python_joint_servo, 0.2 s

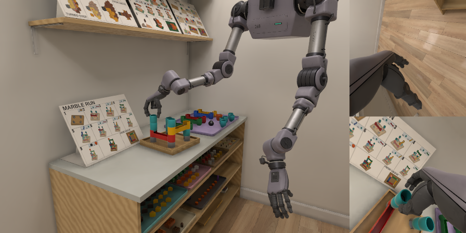R joints 21 -5 60 -40 -66 76, 569 -308 914, 4 2 -100, 47 -88 0, 50, tips 15 14 124, 23 79 125, 5 79 125, -11 40 66, -27 37 59. L joints 9 9 39 147 37 -152, 323 352 662, -40 37 -84, -91 -28 31, 96, tips 15 12 123, 26 -105 124, 5 -106 125, -16 -106 122, -40 -102 103. Torso joints 636. Base. Camera 1120 863 1224, -49 -84 -24, -86 51 0
right.servo_j([0.367, -0.089, 1.049, -0.699, -1.152, 1.320])
right.gripper.move(0.050)
right.move_thumb(0.015, 0.014, 0.124)
right.move_index(0.023, 0.079, 0.125)
right.move_middle(0.005, 0.079, 0.125)
right.move_ring(-0.011, 0.040, 0.066)
right.move_little(-0.027, 0.037, 0.059)
left.servo_j([0.149, 0.150, 0.672, 2.573, 0.646, -2.654])
left.gripper.move(0.096)
left.move_thumb(0.015, 0.012, 0.123)
left.move_index(0.026, -0.105, 0.124)
left.move_middle(0.005, -0.106, 0.125)
left.move_ring(-0.016, -0.106, 0.122)
left.move_little(-0.040, -0.102, 0.103)
torso.move(0.636)
base.move(0.000, 0.000, 0.000)

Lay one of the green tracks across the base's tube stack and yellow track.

right.servo_j([0.339, -0.091, 1.181, -0.687, -1.260, 1.293])
right.gripper.move(0.041)
right.move_thumb(0.015, 0.019, 0.124)
right.move_index(0.023, 0.075, 0.125)
right.move_middle(0.005, 0.075, 0.125)
right.move_little(-0.028, 0.037, 0.059)
left.servo_j([0.148, 0.150, 0.673, 2.573, 0.646, -2.654])
